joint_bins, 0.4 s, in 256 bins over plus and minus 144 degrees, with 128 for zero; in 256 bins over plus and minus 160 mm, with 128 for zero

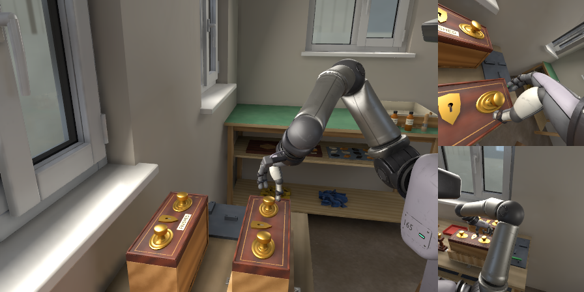R joints 153 21 44 107 -64 -93 132, 439 -124 226, 0 0 -100, 23 -97 0, 58, tips 12 4 104, 20 75 106, 5 75 106, -8 34 55. Torso joints 680. Base. Camera 676 578 603, -14 -93 -34, -99 15 0

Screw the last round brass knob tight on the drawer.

136 131 131 128 132 120 124 207 128 128 128 128 128 128 128 128 128 128 128 128 128 128 128 128
